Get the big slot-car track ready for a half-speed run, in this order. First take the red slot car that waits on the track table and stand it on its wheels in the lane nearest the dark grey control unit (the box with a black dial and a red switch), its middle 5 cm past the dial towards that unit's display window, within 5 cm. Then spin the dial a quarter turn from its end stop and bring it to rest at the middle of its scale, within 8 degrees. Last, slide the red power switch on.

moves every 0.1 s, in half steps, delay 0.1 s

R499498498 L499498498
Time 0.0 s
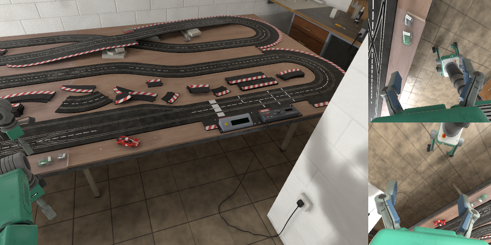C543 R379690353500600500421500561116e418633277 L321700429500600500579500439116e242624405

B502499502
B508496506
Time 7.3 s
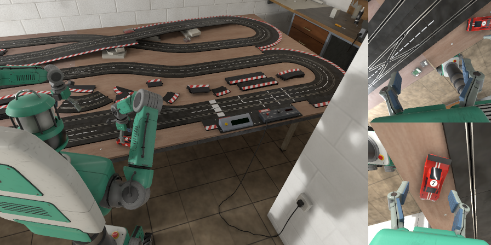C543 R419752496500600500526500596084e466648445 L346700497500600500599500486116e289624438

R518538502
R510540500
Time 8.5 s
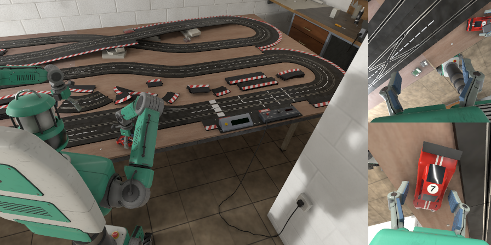C543 R421764497500600499526501596084e466655449 L346700497500600500599500486116e289624438

hold
hold
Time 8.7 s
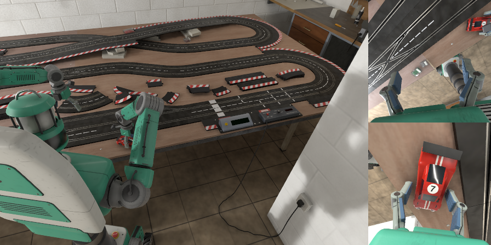C543 R421764497500600499526501596059e466655449 L346700497500600500599500486116e289624438

hold
hold
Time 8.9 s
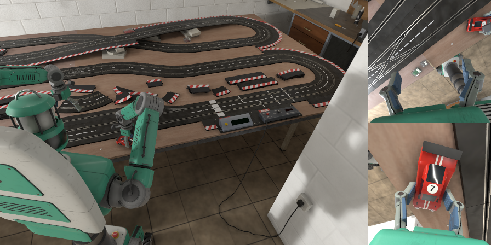C543 R421764497500600499526501596059e466655449 L346700497500600500599500486116e289624438

hold
R501496496500500500490
hold
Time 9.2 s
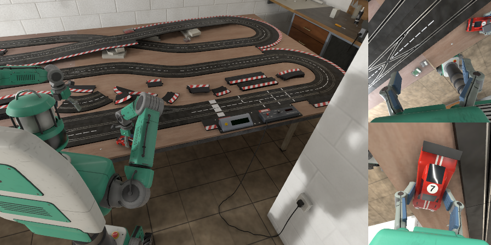C543 R421764497500600499526501596059e466655449 L346700497500600500599500486116e289624438

hold
hold
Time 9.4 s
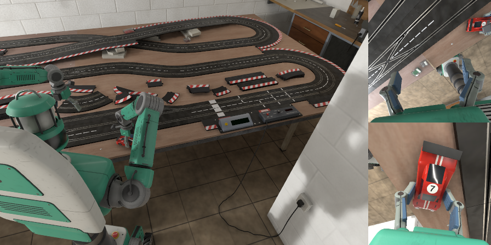C543 R421764497500600499526501596059e465655449 L346700497500600500599500486116e289624438

hold
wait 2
R502476498
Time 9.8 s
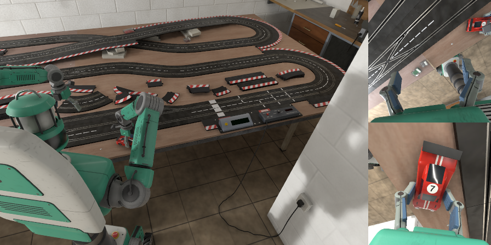C543 R421764497500600499526501596059e465655449 L346700497500600500599500486116e289624438

R502452498e502476488
R500428498
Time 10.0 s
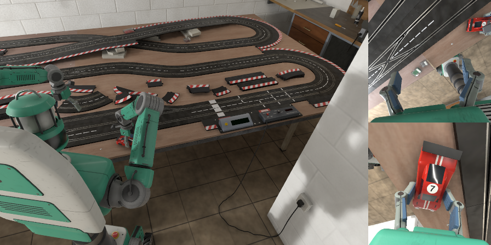C543 R421761497500600499526501596059e466652447 L346700497500600500599500486116e289624438

R501416496
R501424496
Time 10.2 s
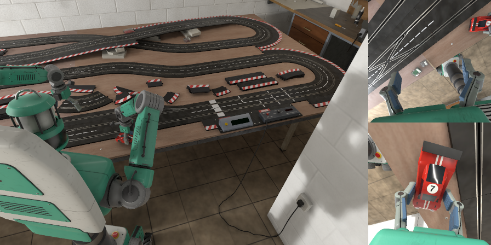C543 R421753497500600500526500596059e467648444 L346700497500600500599500486116e289624438

R502440498
R500466498
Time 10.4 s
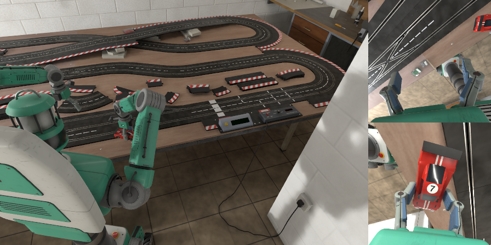C543 R421745497500600500526500596059e469645442 L346700497500600500599500486116e289624438

hold
hold
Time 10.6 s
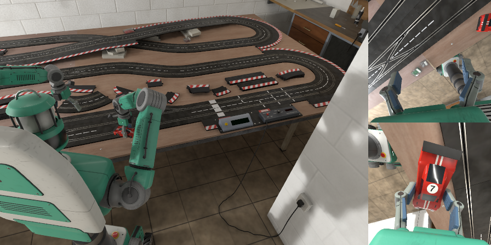C543 R421743497500600499526501597059e469644442 L346700497500600500599500486116e289624438

hold
hold
B501497501
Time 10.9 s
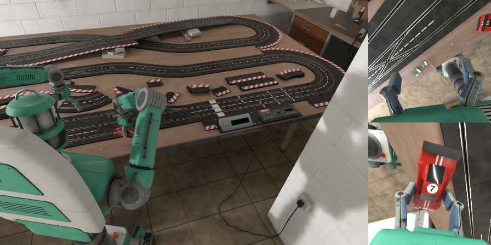C543 R421743497500600499526501596059e469644442 L346700497500600500599500486116e289624438

B504491504
B507484507
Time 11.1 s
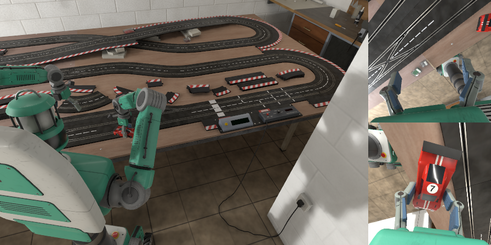C543 R421743497501600499526501597059e470644443 L346700497500600500599500486116e291624438

B510478509
B512472511
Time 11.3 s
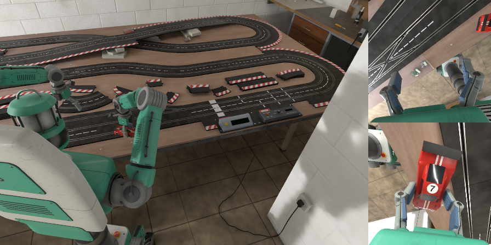C543 R423743499501600499525501597059e475644445 L349700498501600500599499487116e295623438

B515467514
B517462517
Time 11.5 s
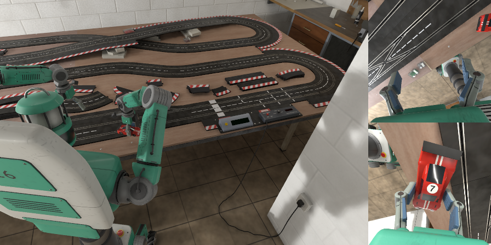C543 R429743501500600499523501597059e481644449 L354700499500600500599500489116e302623438

B520457519
B522452520
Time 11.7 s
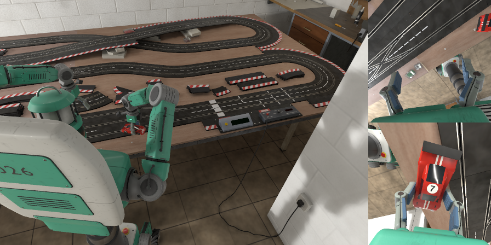C543 R435743505500600499520501598059e489644455 L360700501500600500600500492116e310623439

B524448522
B525445523
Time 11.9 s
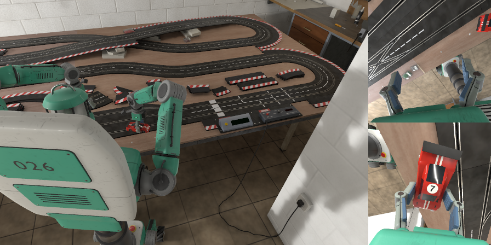C543 R442743510501600499517501599059e498644462 L368700504500600500600500495116e320623440

B527442525
B528439526
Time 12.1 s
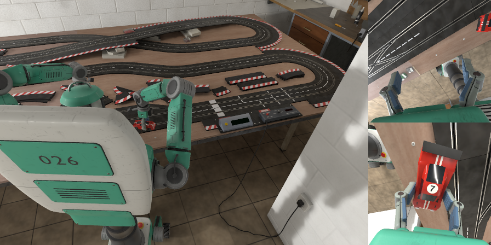C543 R450743516500600499514501599059e508644470 L376700507500600500600500499116e330623441

B529437527
B529436527
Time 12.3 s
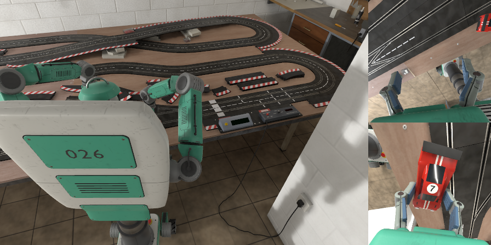C543 R459743523500600499510501600059e518644479 L385700511500600500600500503116e342623443

B530436527
B530436528
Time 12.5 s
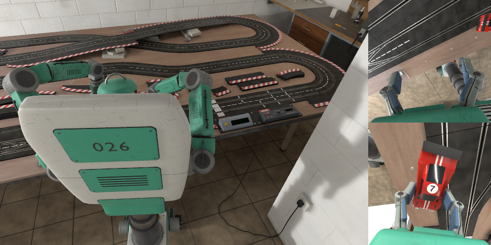C543 R467743530500600499505501600059e529644489 L394700515500600500600500507116e354623446

B530436528
B529436527
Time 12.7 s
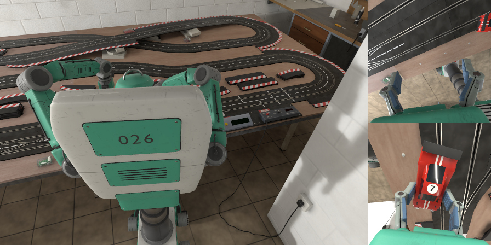C543 R475743538500600499501501600059e538644500 L403700520500600500599500511116e366624449

B528438526
B527441525
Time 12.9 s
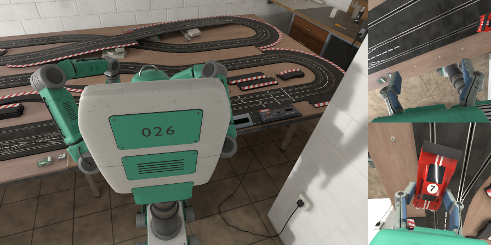C543 R483743546501600499497501600059e547644510 L412700525500600500599500516116e377624452

B526444524
B525447522
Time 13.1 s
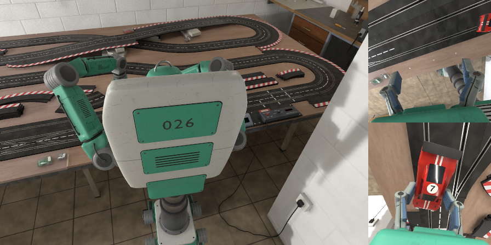C543 R490743554500600499493501600059e555644520 L420700530500600500598500519116e388624456

B523451520
B520456519
